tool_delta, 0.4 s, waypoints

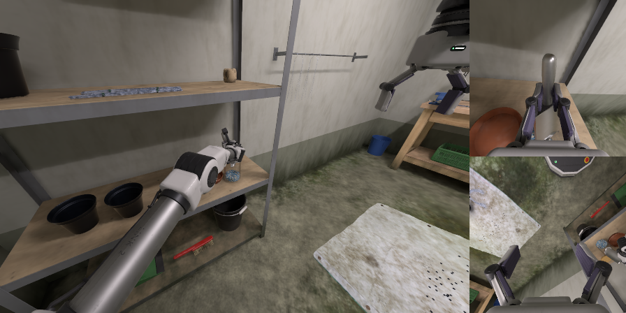R 372 86 335, 0 100 0, -97 0 26, 96. L -51 385 816, -26 21 94, 93 -22 30, 16. Camera 617, 0 50 86, 100 0 0

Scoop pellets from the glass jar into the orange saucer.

R500500500500500500500 L450498500500511509484
